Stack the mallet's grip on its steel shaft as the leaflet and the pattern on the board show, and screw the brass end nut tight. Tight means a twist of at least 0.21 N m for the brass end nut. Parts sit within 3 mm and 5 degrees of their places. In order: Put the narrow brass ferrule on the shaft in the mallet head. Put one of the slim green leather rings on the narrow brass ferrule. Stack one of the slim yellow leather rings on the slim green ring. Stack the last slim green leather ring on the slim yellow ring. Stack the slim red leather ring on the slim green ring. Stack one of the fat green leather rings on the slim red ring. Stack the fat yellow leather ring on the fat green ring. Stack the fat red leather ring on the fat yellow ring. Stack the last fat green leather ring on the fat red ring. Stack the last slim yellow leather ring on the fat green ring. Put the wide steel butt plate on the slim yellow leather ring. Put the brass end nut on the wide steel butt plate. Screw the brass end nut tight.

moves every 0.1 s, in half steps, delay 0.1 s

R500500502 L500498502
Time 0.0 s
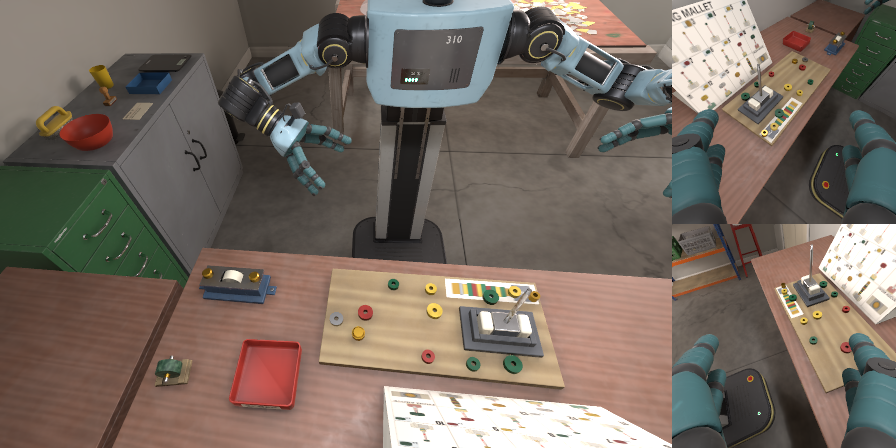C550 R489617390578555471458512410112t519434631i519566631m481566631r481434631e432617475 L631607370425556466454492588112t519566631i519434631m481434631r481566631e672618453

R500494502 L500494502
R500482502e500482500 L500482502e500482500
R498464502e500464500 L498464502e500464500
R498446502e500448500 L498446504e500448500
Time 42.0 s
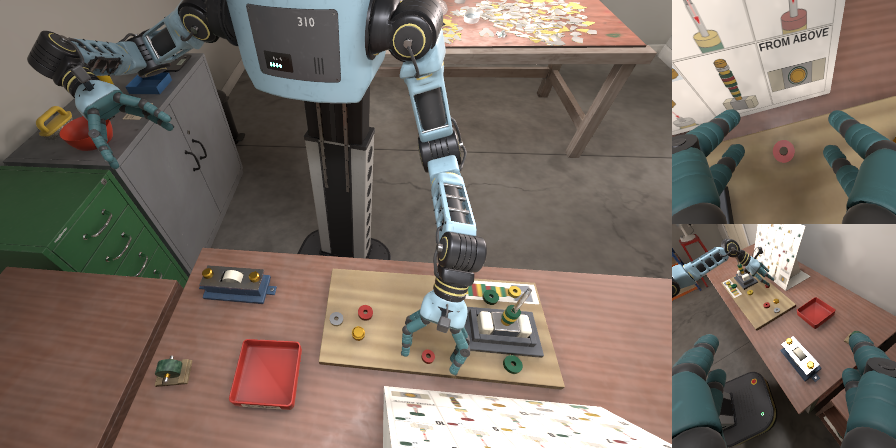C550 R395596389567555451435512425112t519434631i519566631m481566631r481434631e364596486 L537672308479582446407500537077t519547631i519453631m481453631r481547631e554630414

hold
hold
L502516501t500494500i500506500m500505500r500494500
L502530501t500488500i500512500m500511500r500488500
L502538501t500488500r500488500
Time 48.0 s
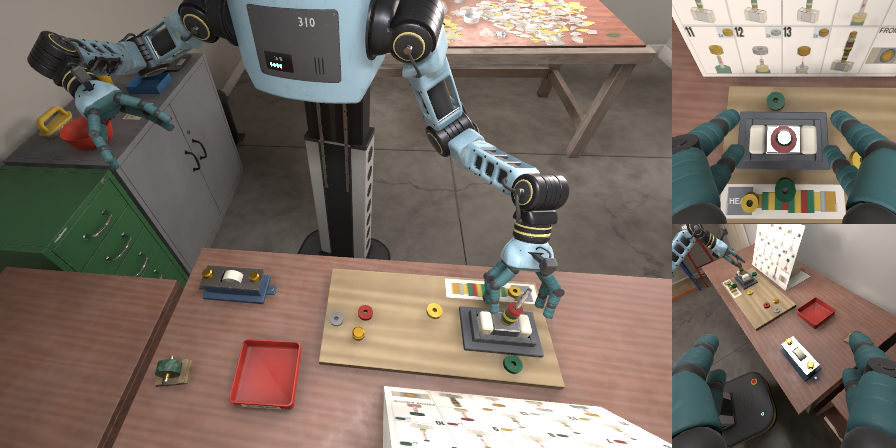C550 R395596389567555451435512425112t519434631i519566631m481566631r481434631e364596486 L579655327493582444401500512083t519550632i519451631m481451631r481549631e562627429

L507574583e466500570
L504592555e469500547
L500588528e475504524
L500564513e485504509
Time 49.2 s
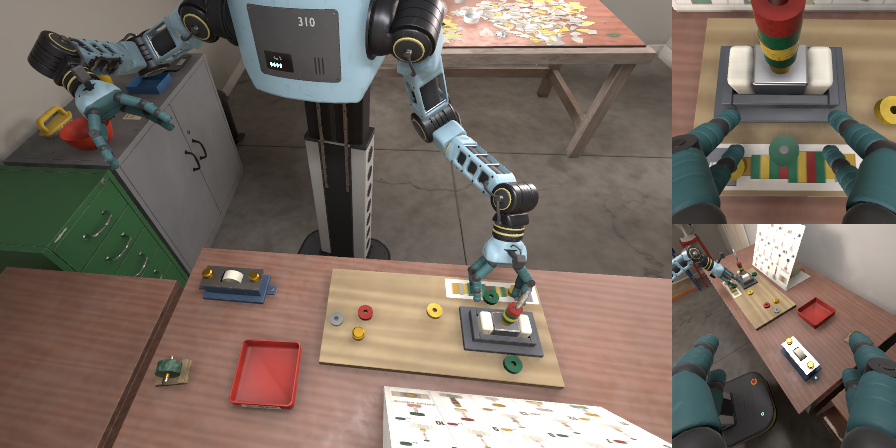C550 R395596389567555451435512425112t519434631i519566631m481566631r481434631e364596486 L580676342493584446401500512072t519544631i519456631m481455631r481544631e555628443

L500526503501500498500t500489500i500512500m500512500r500488500
L500518503t500489500i500512500m500512500r500488500
L502510501t500488500i500512500m500512500r500488500
Li500508500r500493500
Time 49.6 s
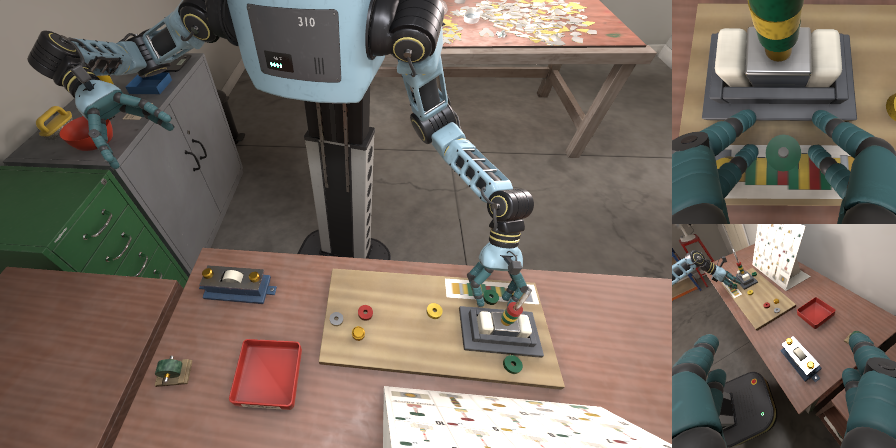C550 R395596389567555451435512425112t519434631i519566631m481566631r481434631e364596486 L580681342494584446401500512045t519531632i519469631m481469631r481531631e554628442

Lt500496499i500506499m500507499r500493499
Lt500494498i500509498m500510498r500488498
Lt500494499i500509498m500510498r500488498
Lt500495499
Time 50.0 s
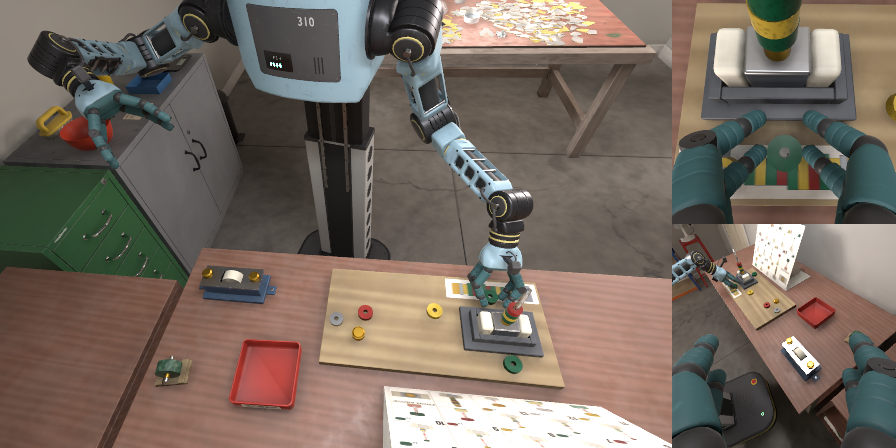C550 R395596389567555451435512425112t519434631i519566631m481566631r481434631e364596486 L580681342494584446401500512028t519523630i519478630m481477630r481524630e554628442

L503496503i500505499
L503484503r500491498
L503456500t500499500e502498501
L503426497t500502502i500494502m500501501r500498501e507496501
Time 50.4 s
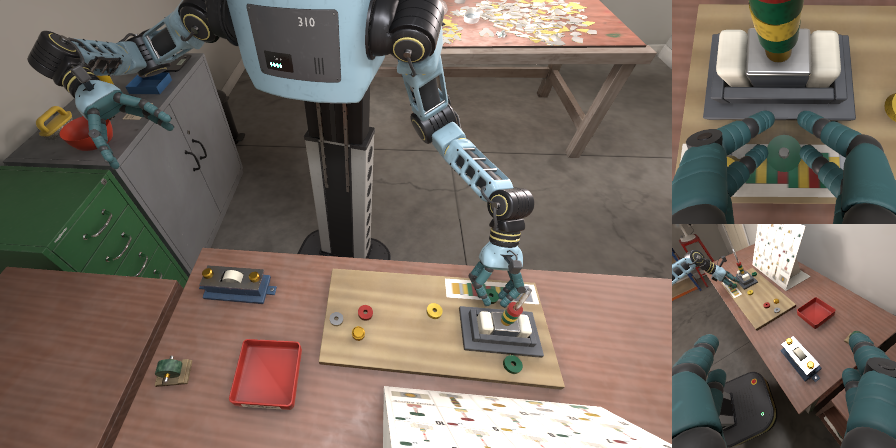C550 R395596389567555451435512425112t519434631i519566631m481566631r481434631e364596486 L580679342494584446401500512019t519519630i519484629m481477631r481523631e555628443

L501400493i500494502m500502501e517494495
L499382489t500502501e526492487
L499374482m500504500r500497500e534492474
L500370474m500504499r500496499e540492460
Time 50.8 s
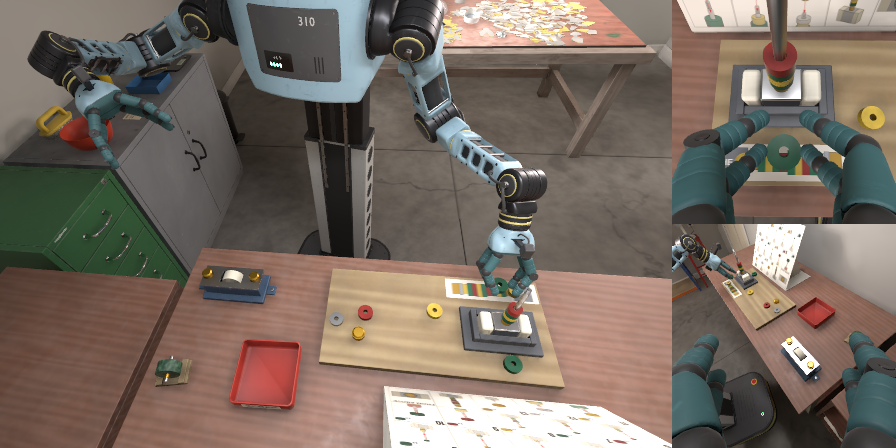C550 R395596389567555451435512425112t519434631i519566631m481566631r481434631e364596486 L580662341494584446401501511026t519521631i519479631m481476632r481524632e557627442

L498372468m500504499e545490444
L497374459r500495499e550488429
L497384443m500504499e552482414
L497400431m500505498r500494498e550476404
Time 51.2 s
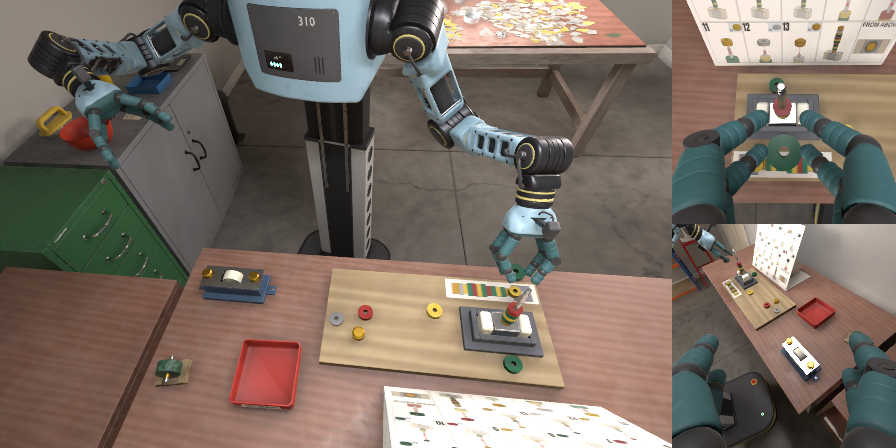C550 R395596389567555451435512425112t519434631i519566631m481566631r481434631e364596486 L579641335494584446401501512026t519521631i519479631m481477632r481524632e564626434

L497440428e535478415
L496480435r500494498
L498502458m500506498r500494498
hold
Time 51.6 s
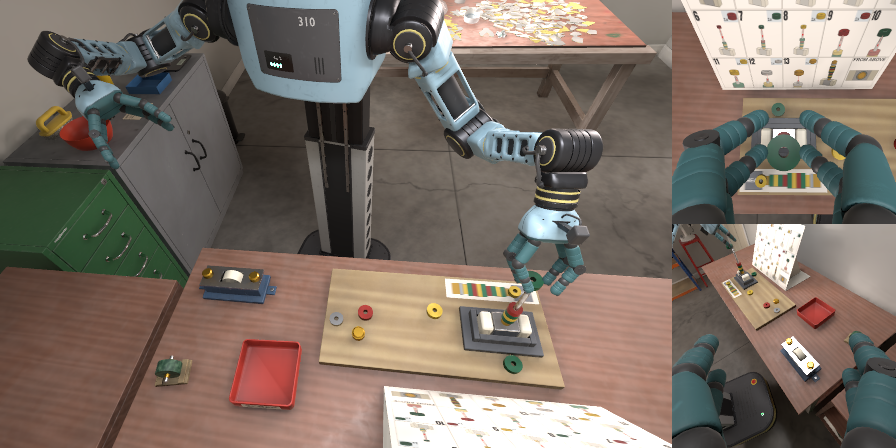C550 R395596389567555451435512425112t519434631i519566631m481566631r481434631e364596486 L579631323494585447401500512026t519521631i519479631m481477631r481523631e571622419

Lr500493498
Lm500506499
Lm500507499
hold
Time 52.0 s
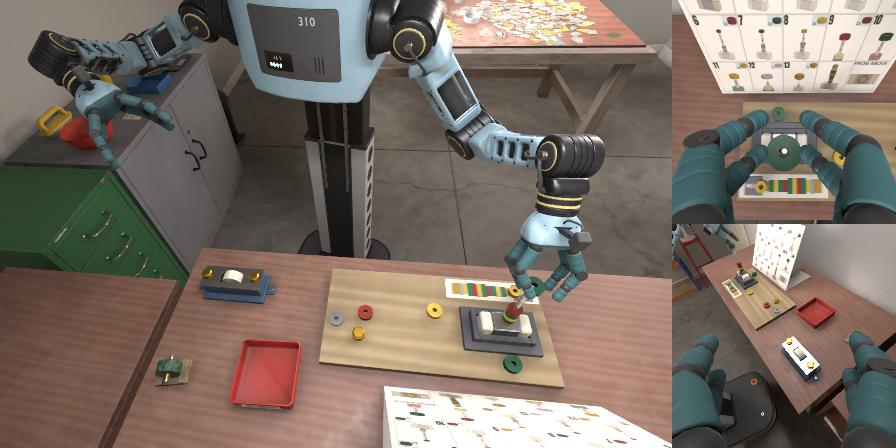C550 R395596389567555451435512425112t519434631i519566631m481566631r481434631e364596486 L579632322494584446401500512026t519521631i519479631m481477631r481523631e571622417

L499502502499500502500r500492498
L500508503m500508498
L499514504
L499518504499500502500
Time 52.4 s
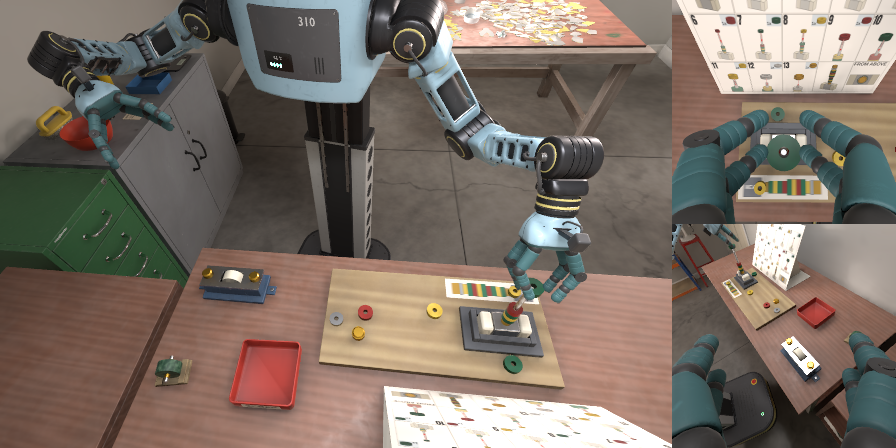C550 R395596389567555451435512425112t519434631i519566631m481566631r481434631e364596486 L578633321494584446401500512026t519521631i519479631m481477631r481523631e571622418

L499522504r500491498
L500524503m500509498
L500532503
L500542503r500491498
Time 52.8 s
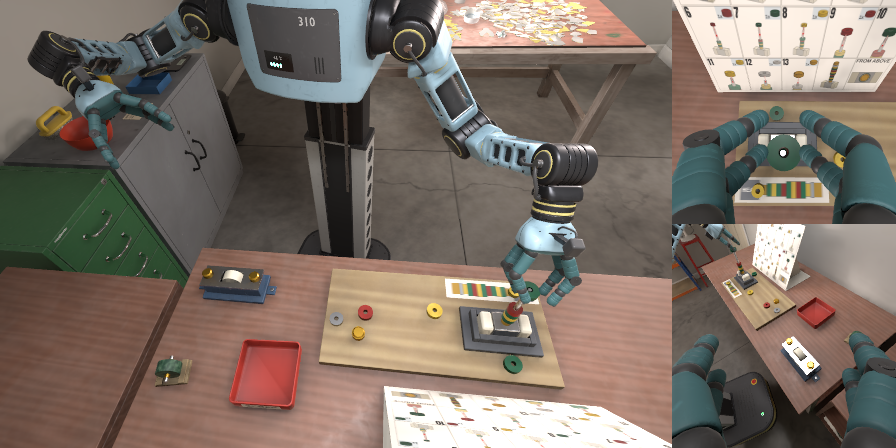C550 R395596389567555451435512425112t519434631i519566631m481566631r481434631e364596486 L578636322493584446401499512026t519521631i519479631m481477631r481523631e570623419

L500554503e482512516
L500566503m500510497r500490497e476514517
L499566502
L499556502
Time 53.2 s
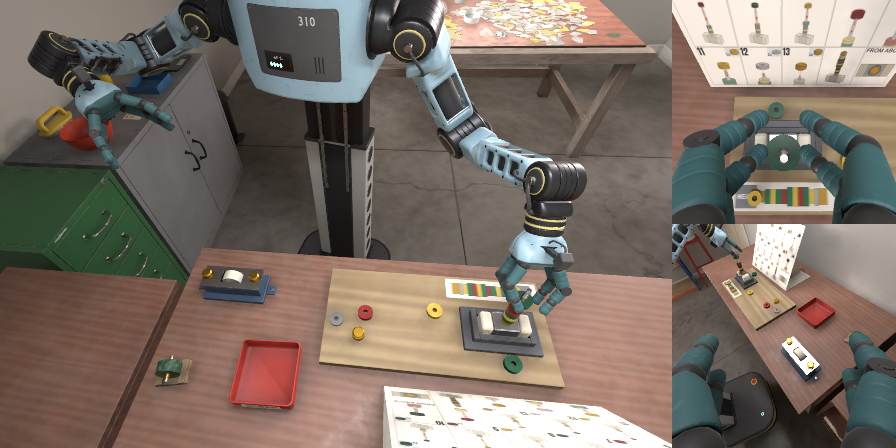C550 R395596389567555451435512425112t519434631i519566631m481566631r481434631e364596486 L578646322493584446401499512026t519521631i519479631m481477631r481523631e567624422

L500536503
L500518503m500511497
hold
Lm500511497r500490497
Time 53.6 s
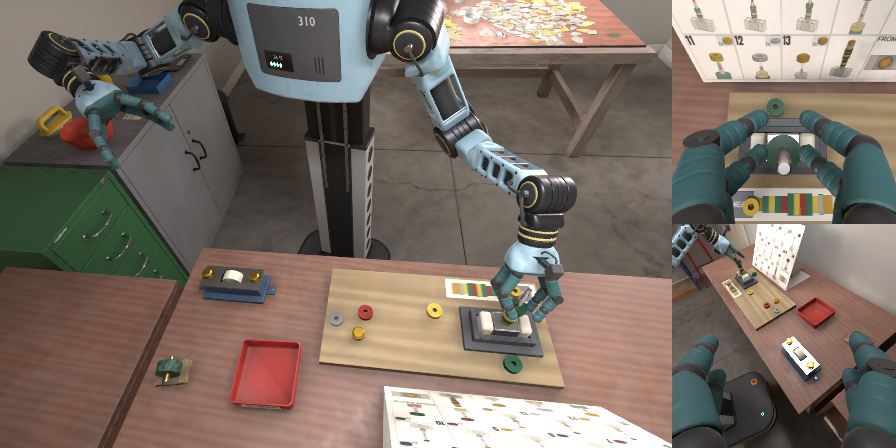C550 R395596389567555451435512425112t519434631i519566631m481566631r481434631e364596486 L578652322493584446401499512026t519521631i519479631m481477631r481522631e566625424

Lm500512497
hold
Lt500506500i500494500m500506498r500495498
L500498500t500518500i500482500m500492499r500509499
L501496506t500529500i500471500m500476500r500526500
L500494526m500472500r500530500
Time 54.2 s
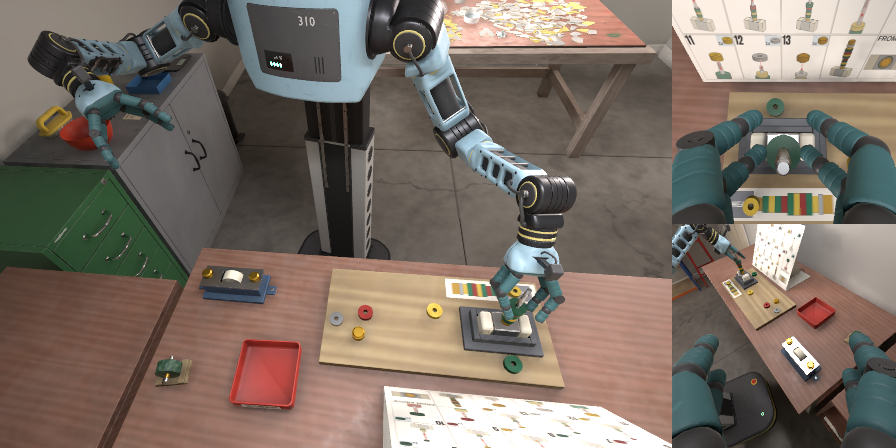C550 R395596389567555451435512425112t519434631i519566631m481566631r481434631e364596486 L578652322493584446401499512046t519532632i519469631m481474631r481526631e566625424

L498492553r500522500
L483492581498502499500m500489499e478506575
L460494597498504499500r500503500e468506590
L427504580500510500500m500499500e460506581
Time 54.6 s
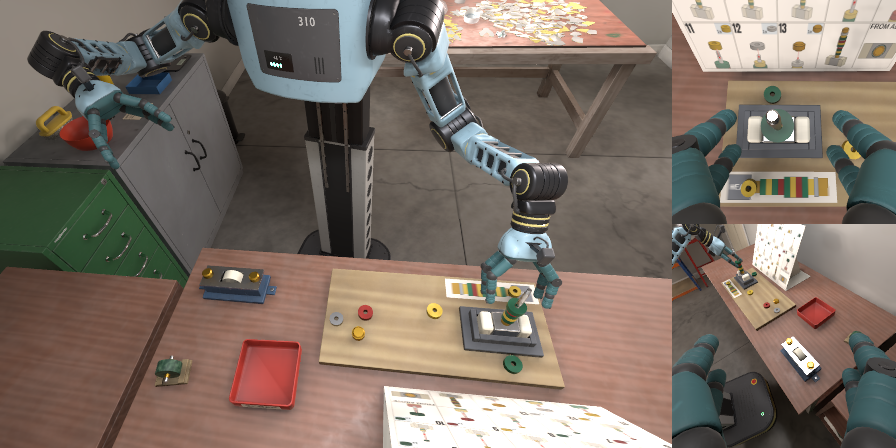C550 R395596389567555451435512425112t519434631i519566631m481566631r481434631e364596486 L577651331493583445401500512085t519551631i519450631m481450631r481551631e564626431

L399520552501516498500e462504557
L387538516502522501500e466508526
L387554491502524501500e471512504
L398572477502524501500e474512487
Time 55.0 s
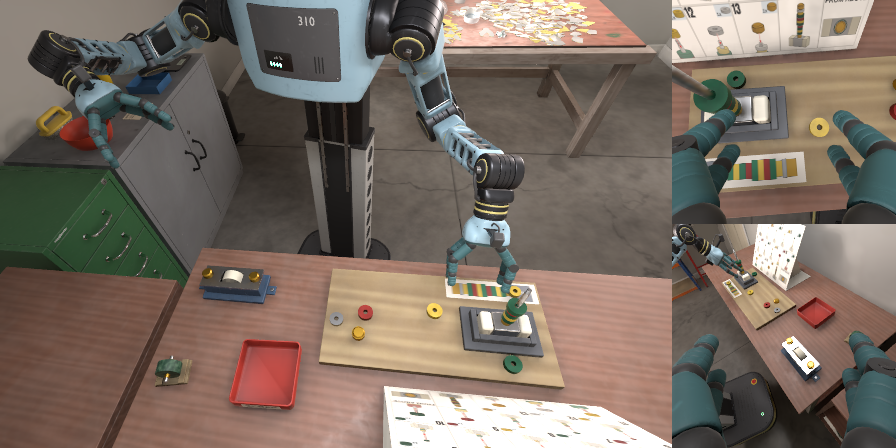C550 R395596389567555451435512425112t519434631i519566631m481566631r481434631e364596486 L560655339489584446402501521086t519551631i519449631m481449631r481551631e558627442

L412584472500524500500e478512480
L437584480499520502500e485510483
L463574488499516502500e492506488
L485548496
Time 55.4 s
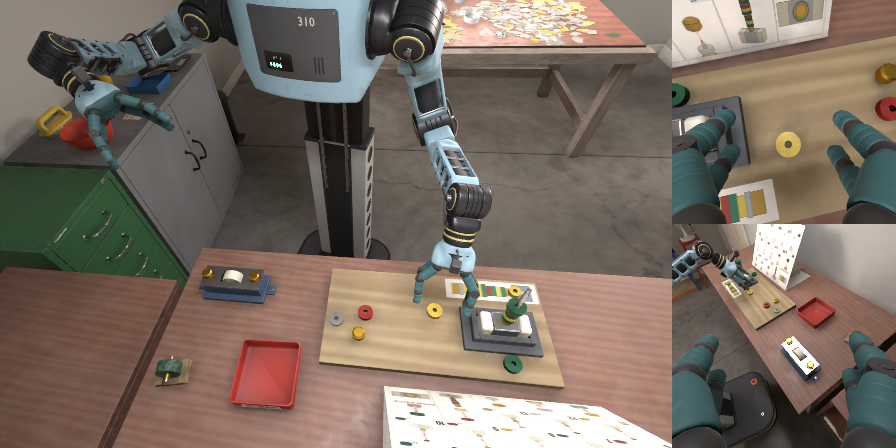C550 R395596389567555451435512425112t519434631i519566631m481566631r481434631e364596486 L546669335482584449406500534086t519551631i519449631m481449631r481551631e554629439

L496524499500506500500
hold
L502500501
hold
